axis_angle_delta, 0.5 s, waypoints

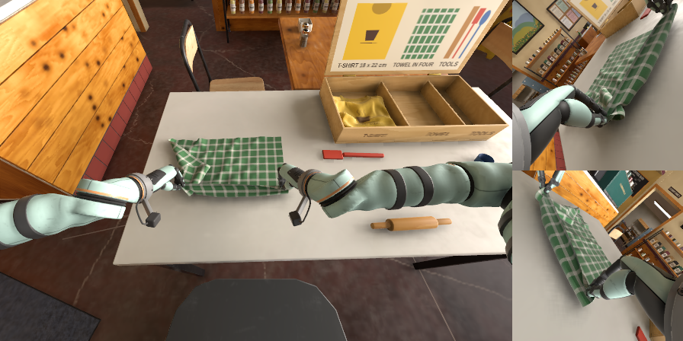R 428 -75 807, 13 8 -99, 86 48 15, 0, tips 13 34 106, 16 40 105, 4 39 107. L 426 213 806, 14 -7 -99, -91 38 -16, 0, tips 13 -37 105, 18 -46 106, 4 -36 104. Base. Head 0 46. Camera 178 0 1282, 53 0 -85, 0 -100 0

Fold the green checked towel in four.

right position: -1.4 -0.1 -1.3; rotation: -0.63 0.78 0.01 2.1; thumb: 0.1 1.9 -0.7; index: 0.0 -1.1 -0.5; middle: 0.0 -0.7 -0.4
left position: -1.4 0.1 -1.3; rotation: 0.59 0.79 0.15 2.2; thumb: 0.2 -1.5 -0.6; index: -0.1 1.2 -0.5; middle: 0.0 0.1 -0.1
base: 0.0 0.0 0.0
